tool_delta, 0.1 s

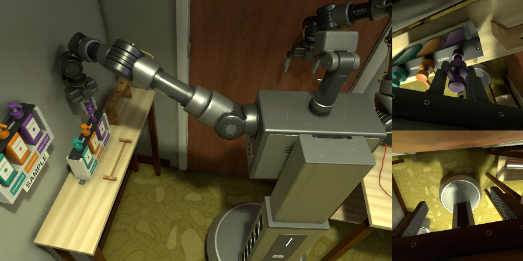R 471 816 1035, 0 100 0, 100 0 -2, 110. L -396 889 842, 11 99 -10, 69 -1 72, 31. Base. Camera 1107, 2 77 64, 100 -3 0

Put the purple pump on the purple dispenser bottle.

R500501500 L500500501500500500470 B500500500
